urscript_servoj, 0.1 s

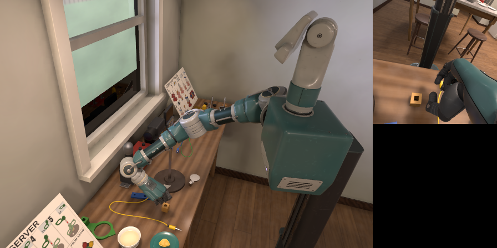R joints 57 22 -90 49 -82 98 61, 443 -167 109, -21 -27 -94, -88 47 6, 8, tips 18 30 107, 18 64 108, 6 43 74, -10 40 66, -21 40 59. Torso joints 915. Base. Camera 312 648 1006, 5 -85 -52, -99 -9 6
servoj([0.9987, 0.3911, -1.5655, 0.8619, -1.4231, 1.7182, 1.0633])
rq_move(233)
set_thumb([0.018, 0.030, 0.107])
set_index([0.018, 0.064, 0.108])
set_middle([0.006, 0.043, 0.074])
set_ring([-0.010, 0.040, 0.066])
set_little([-0.021, 0.040, 0.059])
set_torso([0.915])
set_base([0.000, 0.000, 0.0000])

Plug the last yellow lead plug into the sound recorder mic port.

servoj([0.9669, 0.4103, -1.5097, 0.8391, -1.3546, 1.6769, 1.1485])
set_thumb([0.017, 0.030, 0.107])
set_index([0.018, 0.063, 0.108])
set_middle([0.006, 0.044, 0.074])
set_base([0.000, 0.000, 0.0001])
